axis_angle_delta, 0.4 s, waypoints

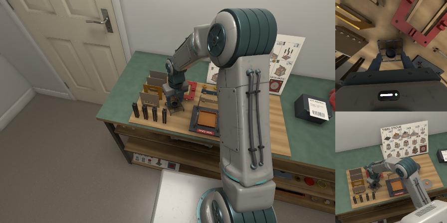R 513 230 68, 0 0 -100, 55 -83 0, 55. Camera -6 164 709, 57 11 -81, 19 -98 0

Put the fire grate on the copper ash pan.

position: 0.0 0.0 -2.0; rotation: -0.17 0.83 -0.53 0.1; gripper: 5.3
